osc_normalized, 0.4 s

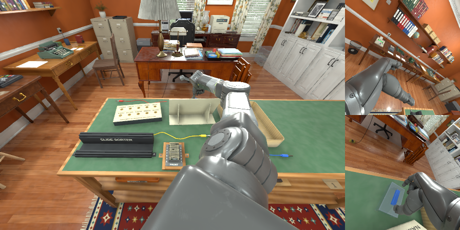R 337 -804 94, 0 0 -100, 15 -99 0, 42, tips 15 8 124, 15 85 126, 7 44 74, -10 40 66, -22 39 60. L 324 371 475, 71 -67 -20, -69 -72 0, 96, tips 15 12 123, 21 -106 124, 4 -106 125, -13 -107 122, -28 -104 102. Base. Head -55 43. Camera 31 -56 634, 42 -61 -68, -82 -57 1

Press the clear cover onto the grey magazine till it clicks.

[0.005, 0.026, -0.122, 0.000, 0.001, 0.054, 0.15, 0.000, 0.000, 0.000, 0.000, 0.000, 0.000, 0.000, 0.000, 0.000, 0.000, 0.000, 0.000, 0.000, 0.000, 0.000, 0.000, 0.000, 0.000, 0.000, 0.000, 0.000, -1.00, 0.000, 0.000, 0.000, 0.000, 0.000, 0.000, 0.000, 0.000, 0.000, 0.000, 0.000, 0.000, 0.000, 0.000, 0.000, 0.000, 0.000, 0.000, 0.000, 0.000]
